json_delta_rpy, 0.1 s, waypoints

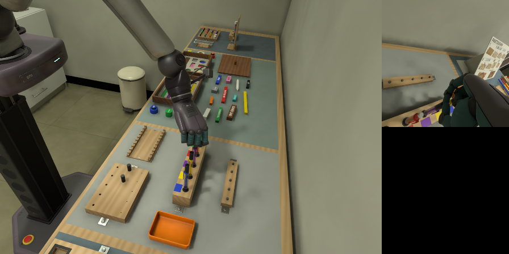R 661 -31 148, 2 0 -100, 69 -72 1, 0, tips 17 40 103, 21 50 105, 7 44 68, -10 41 61, -21 40 55. Base. Camera 752 -544 649, -16 75 -64, 97 25 5

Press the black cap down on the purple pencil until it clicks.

{"arm": {"position": {"x": -3.5, "y": 1.0, "z": -16.7}, "rotation": {"roll": 0.0, "pitch": 1.0, "yaw": 0.1}, "grip": 0.01, "thumb": {"thumb_x": 3.0, "thumb_y": 18.6, "thumb_z": -9.3}, "index": {"index_x": 2.3, "index_y": -15.8, "index_z": -9.4}, "middle": {"middle_x": 0.0, "middle_y": 0.0, "middle_z": -4.0}, "ring": {"ring_x": 0.0, "ring_y": 1.0, "ring_z": -3.0}, "little": {"little_x": 0.1, "little_y": 1.0, "little_z": -1.8}}, "base": {"forward": 0.0, "left": -0.5, "turn_left": 0.0}}
